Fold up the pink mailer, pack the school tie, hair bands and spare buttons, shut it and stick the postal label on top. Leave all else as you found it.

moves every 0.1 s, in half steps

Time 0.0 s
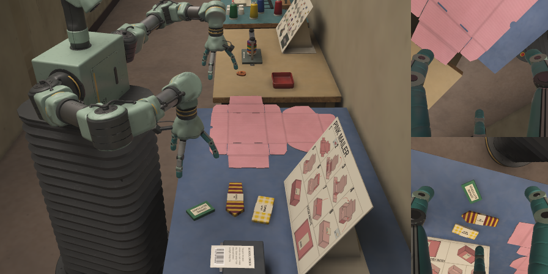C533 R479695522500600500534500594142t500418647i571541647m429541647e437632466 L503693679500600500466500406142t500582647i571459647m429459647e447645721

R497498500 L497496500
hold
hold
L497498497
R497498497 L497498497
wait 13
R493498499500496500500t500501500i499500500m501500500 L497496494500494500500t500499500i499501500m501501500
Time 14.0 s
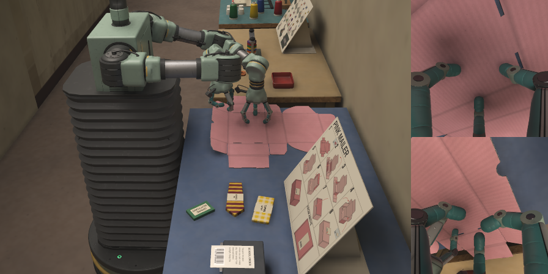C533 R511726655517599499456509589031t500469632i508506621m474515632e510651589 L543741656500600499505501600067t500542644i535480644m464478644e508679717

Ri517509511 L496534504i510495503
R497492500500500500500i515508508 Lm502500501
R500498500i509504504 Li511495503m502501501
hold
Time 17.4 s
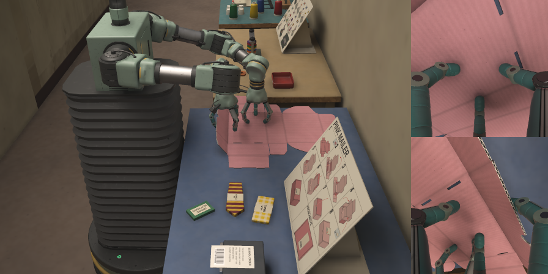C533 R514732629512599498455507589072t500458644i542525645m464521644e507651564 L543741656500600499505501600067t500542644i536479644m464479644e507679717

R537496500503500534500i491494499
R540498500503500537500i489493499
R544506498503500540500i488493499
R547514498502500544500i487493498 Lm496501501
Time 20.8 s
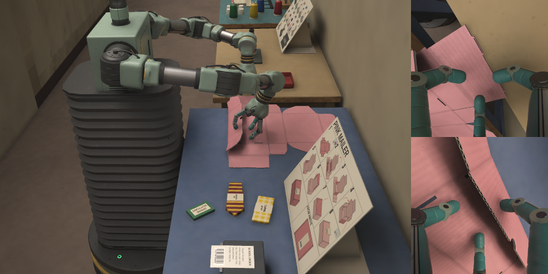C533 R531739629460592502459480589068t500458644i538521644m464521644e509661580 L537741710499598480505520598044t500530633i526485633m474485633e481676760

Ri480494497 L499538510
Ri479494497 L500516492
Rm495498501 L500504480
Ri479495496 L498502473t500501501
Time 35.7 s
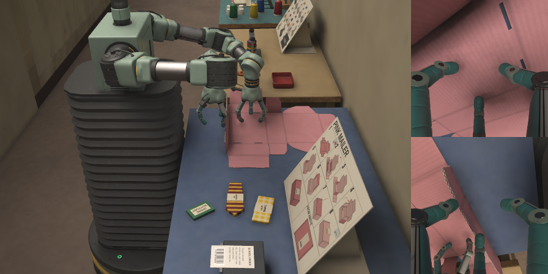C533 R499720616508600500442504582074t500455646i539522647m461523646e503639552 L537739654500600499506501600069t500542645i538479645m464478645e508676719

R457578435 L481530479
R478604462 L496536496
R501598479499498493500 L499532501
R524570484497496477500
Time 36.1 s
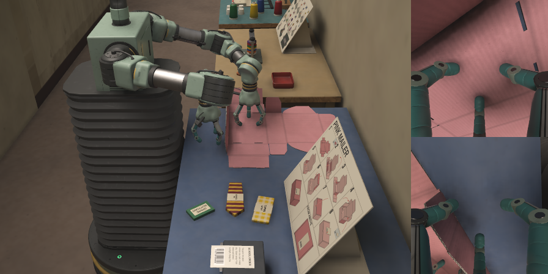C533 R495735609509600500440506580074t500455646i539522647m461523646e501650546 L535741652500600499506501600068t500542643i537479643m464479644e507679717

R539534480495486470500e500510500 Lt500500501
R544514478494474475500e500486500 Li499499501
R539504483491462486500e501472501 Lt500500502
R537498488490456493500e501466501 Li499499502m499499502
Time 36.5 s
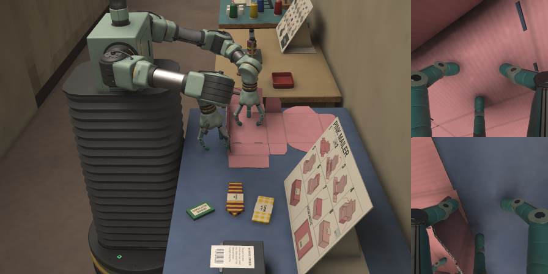C533 R502738606522598499430517570074t500456646i539522647m461523646e501650545 L536741652500600500506500600068t500542644i537479643m464479643e508679716

R534492497490452499500e503462508
R533488507489452503500t500499500 Li498499502
R528486514490452507500
R526482522490454510500 Lm498499502
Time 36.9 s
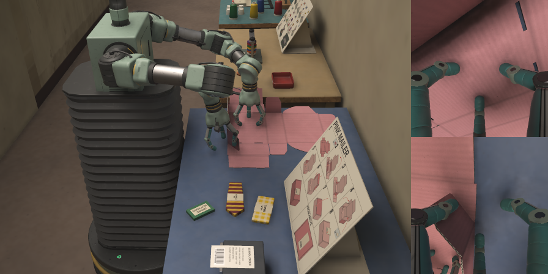C533 R507737607521598499414519547074t500455646i539522647m461523646e502644548 L536741652500600500506500600068t500542644i537480644m464479644e508679716

R522484529493460510500
R517486537494466511500 L499528504
R513492541496472510500t500500501 Li498498502
R512496542496474507500
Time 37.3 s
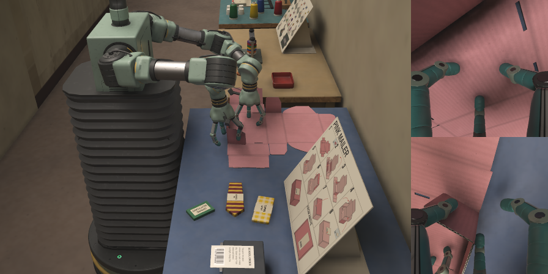C533 R510735612515599499405515528074t500454647i539522647m461523646e503639553 L535741652500600499506501600068t500542644i537480644m464480644e508679716

R508498549499486504500 Lt500499501m497498501
R503500557501508501500e518504554
R495500565504528501500e518516556
R489498568506542500500 Li498498501
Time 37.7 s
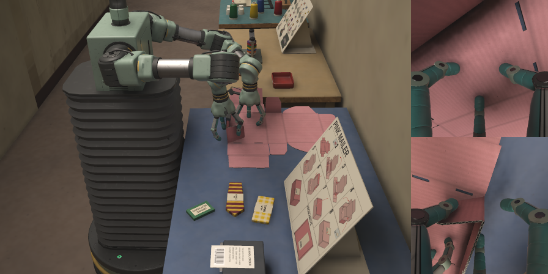C533 R510735622514599499406513533074t500455647i539522647m461523646e506640561 L536741652500600499506501600068t500542644i537479644m464479644e508679716

R482498564507546499500t500500499
R478498554507548499500 Li497497501
R479498544507548499500t500501499
R481498534506548500500 Lt500500501
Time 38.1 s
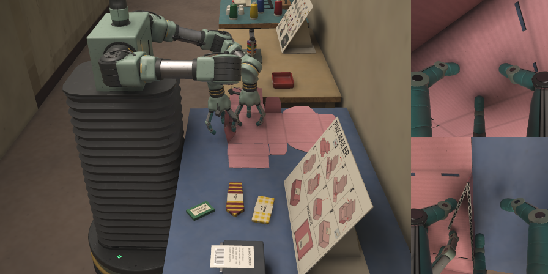C533 R507735631514599499419512558075t500454646i539522647m461523646e508645569 L536741652500600499506501600068t500542644i537479644m464479644e508679716

R488498527506546500500t500502500 Lm496498501
R492498520506542500500m499499500
R497498514506532500500t500502500
Rt500503500
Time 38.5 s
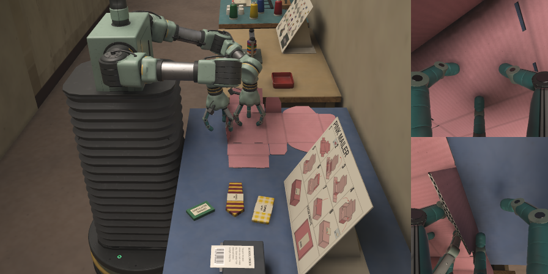C533 R506735634514599499434510575075t500451647i539522647m465523646e509648571 L536741652500600500506500600068t500542644i537479644m464479644e508679716

Lm496498502
Rt500504500i496498500m500496500 Lt500501501
Rt500508499i491495499m505493499
Rt500512498i487493497m510491497
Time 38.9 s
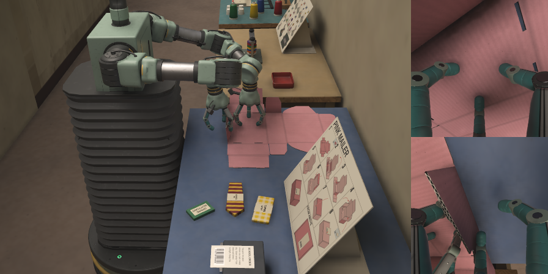C533 R506734634515599499435510575068t500451647i533519646m469521646e509649571 L535741652500600499506501600068t500542644i537479644m464479644e508679716

Rt500513498i489494497m509491497
Rm505493498
R500498497499496501500t500510499i499500500m499497500 Lm495498502
R503496491497482503500t500508499i504502501m495499501
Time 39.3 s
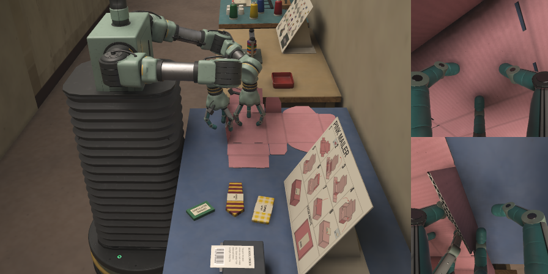C533 R506735634515599499434510574055t500453647i525515644m476517644e509649571 L535741652500600499506501600068t500542644i537479644m464479644e508679716

R507494484496470501500t500506499i506503502m493501502e498476487 Lt500501501
R512492476494460500500t500503500i507504502m492502502
R517488469494456500500t500502500i503502498m496501498
R518484462493452501500i502501497m497501497
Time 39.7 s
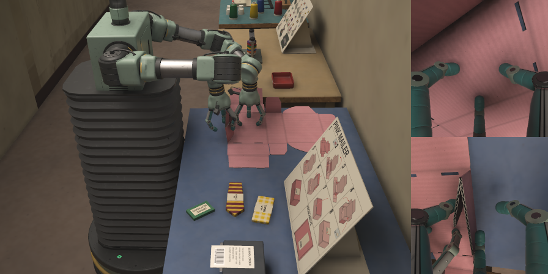C533 R508733630514599499419512557061t500457646i531518644m469519644e508644569 L535741652500600499506501600068t500542644i537479644m464479644e508679716

R518474456493452501500t500501500i502501498
R518464450493452501500i502501499 Li497497501
R515452450494464500500m499500499 Lt500502501
R514440452497486500500t500499500i505503503m495502504 Li496497501m494498501
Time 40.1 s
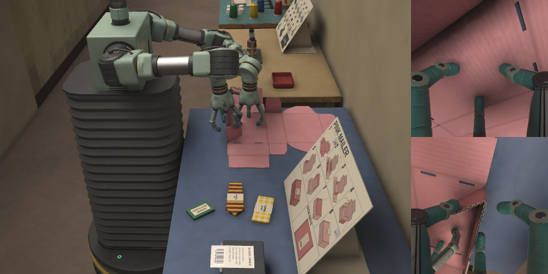C533 R511727622514599499407514534064t500457646i533519643m467520642e506637562 L535741652500600499506501600068t500542644i537479644m464479644e508679716

R509444462500502500500
R507460479i504502503m496501503 Lm494497501
R503484491t500499500i502501501m497500501
R501496499
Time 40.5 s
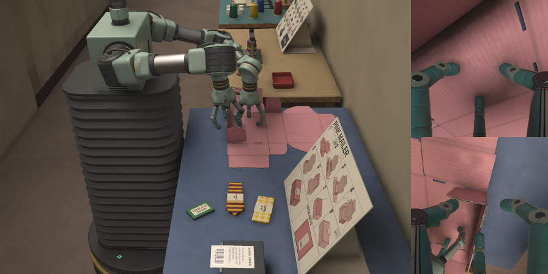C533 R511721618514599499408513536072t500456646i538522646m462522646e504631557 L535741652500600499506501600068t500542644i537479644m464479644e508679716

Lt500501501
hold
hold
hold
R508498491503514503500t500503497i497498497m502499498e496500490 L496530504m494497502
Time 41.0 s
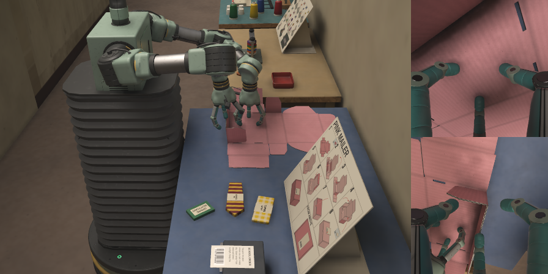C533 R511721618514599499408513537073t500456646i538522646m461522647e504631557 L535741652500600499506501600068t500542644i537479644m464479644e508679716

R515498481506530506500t500508492i490494487m510495488 L494530506
R524498473509542508500t500512488i489494487m511494486
R525498471511546508500t500510491i495497495m506497494
R524498470511546508500t500507498i495497500m505497500
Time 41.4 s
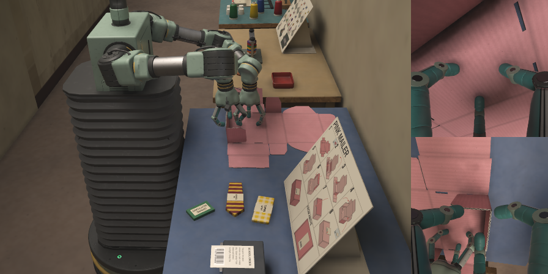C533 R514721615510599501416508554049t500468635i528516635m472516635e502633551 L535741652500600499507501600068t500542644i536479644m464479644e508679717

R522498471511548508500t500496503i498499498m502499498
R522498471509546508500t500497499
R524498473509546508500t500500496
R522500471509546508500t500505496i496498497m503498498
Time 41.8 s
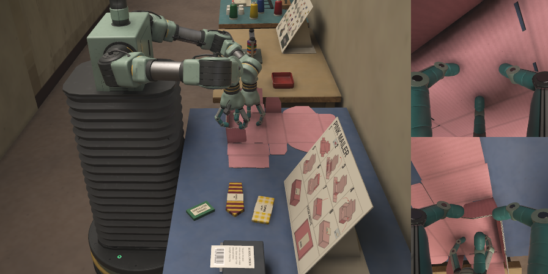C533 R518721610506600505434501575046t500467635i525515633m474515633e499636544 L535741652500600499507501600068t500542644i536479644m464479644e508679717

R525498471511548508500t500509496i489494494m510494495 Li497498502
R524500470510548510500t500501500i499499499m502499499
R524500470510546510500t500498500i505503502m497502501e484516470
R522500469509546508500e483514469 Lm494496502
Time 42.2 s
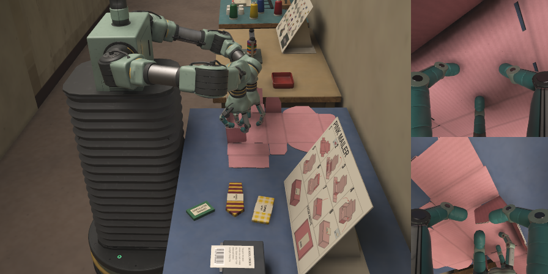C533 R522721605503600509457493590037t500471633i522513631m478513631e496639538 L535741652500600499507501600068t500542644i536479644m464479644e508679717

R524502467510546507500t500499500e480512466
R522504463510546507500m498501501e478520465 Lt500501500
R525510457511546508500e476524462
R525518446510546510500
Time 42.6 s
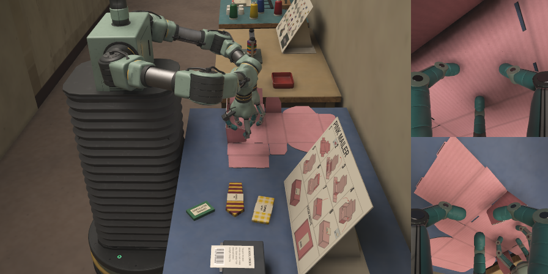C533 R526722599502599515483486597044t500470633i526515632m474515633e493642532 L535741652500600499507501600068t500542644i536479644m463479644e507679717

R525530435509544508500
R520548416506532506500 Li498498501
R516566406503520503500 Lt500500501m494496501
R510588409
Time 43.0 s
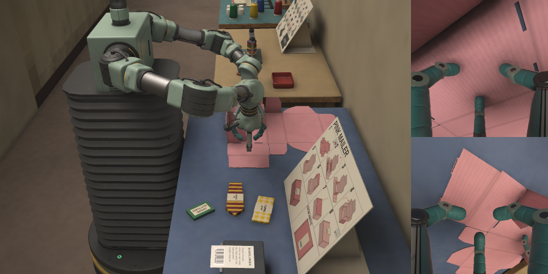C533 R529729587501598519504481598044t500470633i526515632m474515633e487648524 L535741652500600498506502600068t500542644i536479644m463479644e507679717

R506600425
R504584453
R503556480500500500500 L494530506
R501524501
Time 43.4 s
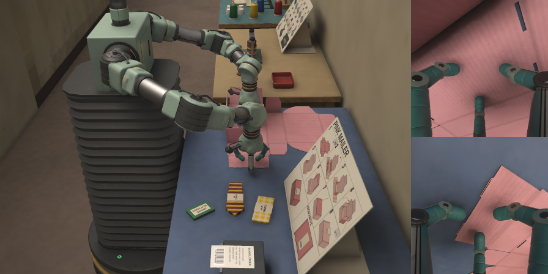C533 R530743577501598519505481598044t500470633i526515632m474515633e483656521 L535741652500600499506501600068t500542644i536479644m463479644e507679717

R500508514
R499502524 Li498499502m494496502
R500502531 Lt500500502
R500500534 L496530501
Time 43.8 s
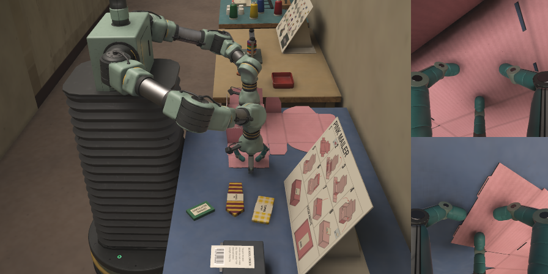C533 R530744579501598519505481598044t500470632i526515632m474515633e485657523 L535741652500600499507501600068t500542644i536479644m463479644e507679717

R500500534t500499501 L496530499
R500498528 L494530497m495496502
Rt500504501
R500496517508498500500t500507500
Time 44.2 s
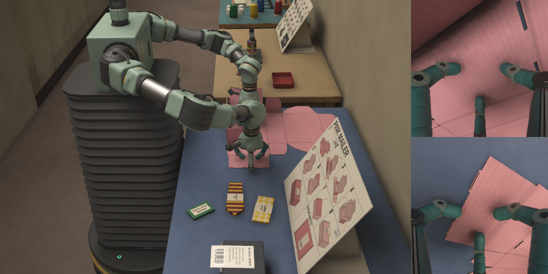C533 R531743581501598518506482598049t500463634i526515632m474515633e486657525 L535741651501600500506500600068t500543645i536481644m463480644e508679716

R500492514514498500500t500509499 Lt500497500i499496502m496494502
R499488513518498498500t500511498
R499486513517498500500t500513497 Li499495502
R500480514516500498500t500514496
